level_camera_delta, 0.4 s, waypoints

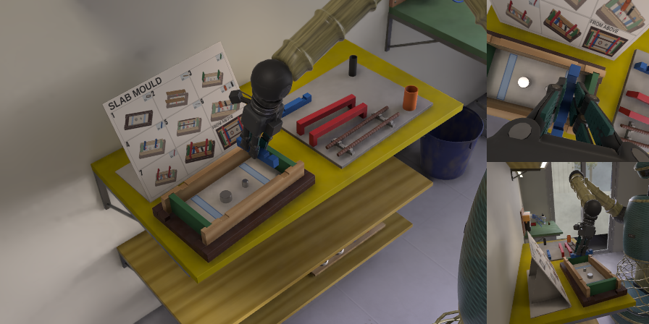R -43 1015 1155, -21 95 22, 74 0 68, 17. Base. Camera 1141, -5 68 73, 100 7 0

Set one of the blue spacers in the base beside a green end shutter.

R500523500500501500483 B500500500
